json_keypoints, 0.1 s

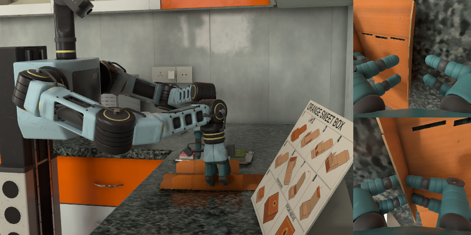R 539 -77 868, 11 0 -99, 1 100 0, 0, tips 19 -15 106, 19 -1 101, -19 4 107, -19 -8 107. L 466 88 905, 7 -35 -93, -19 91 -36, 37, tips 19 27 111, 19 -26 111, -19 -26 110, -19 27 111. Base. Camera 723 -1338 1283, -23 96 -16, 97 23 -2
{"right": {"points": [526.7, -76.7, 987.0, 539.4, -87.1, 867.7, 539.5, -67.1, 867.7], "thumb": [18.6, -14.6, 106.5], "index": [18.6, -1.2, 101.5], "middle": [-18.6, 4.2, 106.9], "ring": [-18.6, -8.0, 107.4]}, "left": {"points": [457.2, 130.0, 1017.4, 460.5, 113.9, 895.2, 471.3, 62.1, 915.4], "thumb": [18.6, 26.6, 111.1], "index": [18.6, -26.3, 110.6], "middle": [-18.6, -26.1, 110.4], "ring": [-18.6, 26.7, 111.0]}, "base": [0.0, 0.0, 0.000]}

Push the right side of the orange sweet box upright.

{"right": {"points": [526.7, -76.8, 987.0, 539.3, -87.2, 867.7, 539.4, -67.2, 867.7], "thumb": [18.6, -9.7, 103.4], "index": [18.6, -7.2, 94.5], "middle": [-18.6, -6.9, 97.0], "ring": [-18.6, 2.4, 99.7]}, "left": {"points": [464.8, 124.0, 1013.2, 467.7, 109.2, 890.9, 478.0, 57.1, 910.5], "thumb": [18.6, 26.4, 111.7], "index": [18.6, -26.6, 110.7], "middle": [-18.6, -26.4, 110.5], "ring": [-18.6, 27.1, 111.0]}}
